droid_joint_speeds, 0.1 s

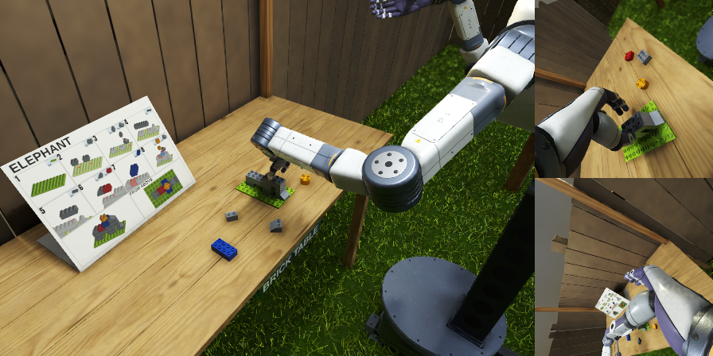R joints 32 33 -10 133 -120 66 -63, 499 -83 482, 16 98 7, 90 -12 -41, 96, tips 15 -12 123, 21 106 124, 4 106 125, -13 107 122, -28 104 102. L joints 16 63 -24 85 101 -62 -91, 507 414 84, 27 5 -96, -18 98 0, 42, tips 14 -17 124, 23 -75 126, 6 -74 125, -10 -41 60, -22 -40 55. Torso joints 754. Base. Camera -49 1059 735, 53 -58 -62, -73 -68 0

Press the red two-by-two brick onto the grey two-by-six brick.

[0.00, 0.00, -0.01, -0.01, 0.00, 0.00, 0.00, 0.00, 0.000, 0.000, 0.000, 0.000, 0.000, 0.000, 0.000, 0.000, 0.000, 0.000, 0.000, 0.000, 0.000, 0.000, 0.000, 0.16, 0.05, -0.16, 0.54, -0.38, 0.08, 1.31, 0.55, 0.000, 0.000, 0.000, 0.010, -0.021, -0.001, 0.010, -0.014, -0.003, 0.000, 0.014, 0.015, 0.000, 0.000, 0.000, 0.000, 0.000, 0.000, 0.00]
